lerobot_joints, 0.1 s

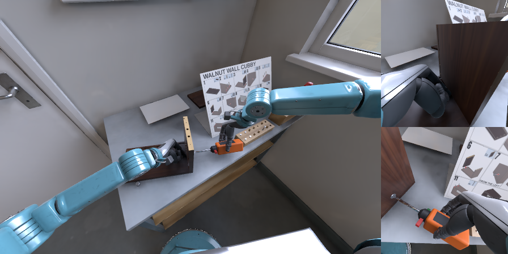R joints 110 54 -117 114 82 -57 72, 451 -203 841, -44 25 -87, 89 -5 -46, 37, tips 10 17 127, 22 69 129, 3 69 132. L joints 44 30 -64 118 22 -57 82, 445 -28 807, -9 -62 -78, -99 11 2, 0, tips 21 -44 80, 17 -47 124, 6 -43 74. Torso joints 236. Base. Head -9 48. Camera 175 -13 1288, 66 -11 -74, -16 -99 0
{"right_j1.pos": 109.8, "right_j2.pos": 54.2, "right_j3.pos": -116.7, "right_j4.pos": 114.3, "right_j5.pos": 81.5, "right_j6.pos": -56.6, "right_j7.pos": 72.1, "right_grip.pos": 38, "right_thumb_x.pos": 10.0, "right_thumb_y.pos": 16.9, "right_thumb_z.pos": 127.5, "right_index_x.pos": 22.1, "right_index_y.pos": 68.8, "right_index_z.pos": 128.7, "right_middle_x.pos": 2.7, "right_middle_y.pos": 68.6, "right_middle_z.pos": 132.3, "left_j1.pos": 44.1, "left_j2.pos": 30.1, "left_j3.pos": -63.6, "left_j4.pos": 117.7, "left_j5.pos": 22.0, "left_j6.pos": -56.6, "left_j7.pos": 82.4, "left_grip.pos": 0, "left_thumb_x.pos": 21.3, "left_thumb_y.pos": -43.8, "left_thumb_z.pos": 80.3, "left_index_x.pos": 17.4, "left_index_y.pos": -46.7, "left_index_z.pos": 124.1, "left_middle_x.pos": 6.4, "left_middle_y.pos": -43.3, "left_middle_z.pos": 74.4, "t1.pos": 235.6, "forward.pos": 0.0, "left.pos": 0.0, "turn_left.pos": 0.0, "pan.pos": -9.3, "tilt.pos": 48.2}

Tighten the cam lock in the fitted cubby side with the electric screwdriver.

{"right_j1.pos": 109.8, "right_j2.pos": 53.4, "right_j3.pos": -116.4, "right_j4.pos": 114.1, "right_j5.pos": 81.8, "right_j6.pos": -56.7, "right_j7.pos": 72.5, "right_grip.pos": 22, "right_thumb_x.pos": 13.4, "right_thumb_y.pos": 35.9, "right_thumb_z.pos": 125.5, "right_index_x.pos": 21.5, "right_index_y.pos": 59.2, "right_index_z.pos": 126.7, "right_middle_x.pos": 3.7, "right_middle_y.pos": 56.9, "right_middle_z.pos": 128.2, "left_j1.pos": 43.7, "left_j2.pos": 29.3, "left_j3.pos": -64.2, "left_j4.pos": 116.3, "left_j5.pos": 21.5, "left_j6.pos": -56.5, "left_j7.pos": 82.2, "left_grip.pos": 0, "left_thumb_x.pos": 21.9, "left_thumb_y.pos": -44.5, "left_thumb_z.pos": 80.9, "left_index_x.pos": 14.3, "left_index_y.pos": -57.4, "left_index_z.pos": 126.4, "left_middle_x.pos": 6.2, "left_middle_y.pos": -43.2, "left_middle_z.pos": 74.7, "t1.pos": 235.1, "forward.pos": 0.1, "left.pos": 0.0, "turn_left.pos": 0.0, "pan.pos": -9.3, "tilt.pos": 48.1}
